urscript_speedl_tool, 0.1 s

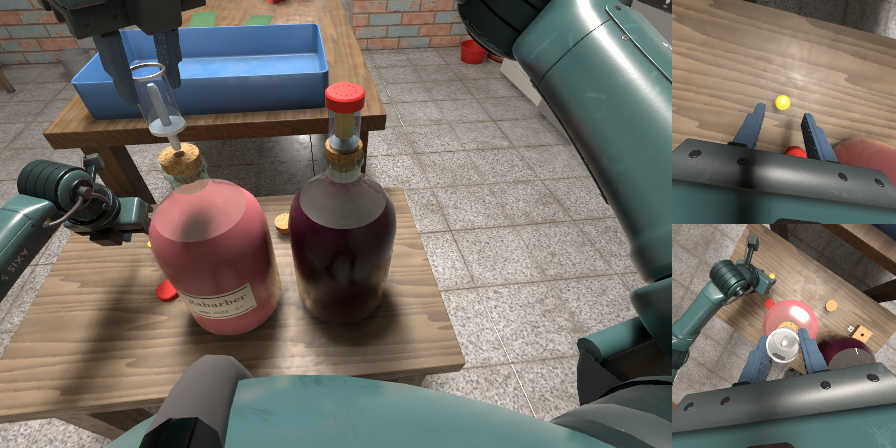R -187 148 328, -27 94 21, 62 1 79, 36. L -372 482 411, -3 92 39, 100 0 7, 47. Base. Camera 1165, 0 74 67, 100 0 0

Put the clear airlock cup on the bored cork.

speedl(in_tool([-0.022, -0.005, 0.047, 0.00, 0.00, 0.00]), a=5) # right
rq_move(255) # right
speedl(in_tool([0.000, 0.000, 0.000, 0.00, 0.00, 0.00]), a=5) # left
rq_move(145) # left
set_base([0.000, 0.000, 0.00])
